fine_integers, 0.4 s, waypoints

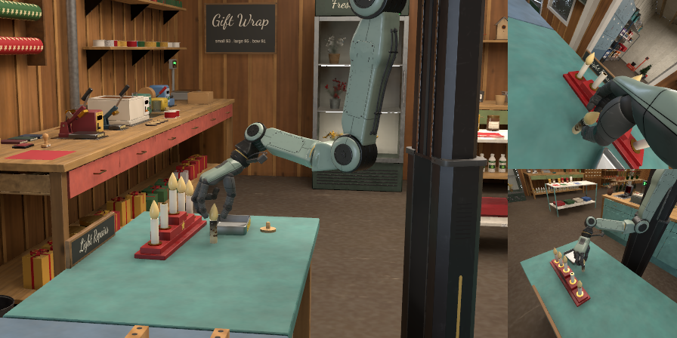R 464 -273 92, 9 6 -99, 99 8 9, 37, tips 19 28 148, 31 84 150, 8 84 150, -14 48 79. Camera 703 1741 567, -17 -97 -17, -98 17 0
46380,-27312,9162,21058,22958,1640,3689,1947,2816,14848,3062,8412,14968,816,8418,14995,-1359,4814,7935

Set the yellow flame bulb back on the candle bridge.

46391,-27339,9158,21059,22959,1630,2399,1960,3508,14849,3062,7785,14970,814,7603,14997,-1360,4806,7935
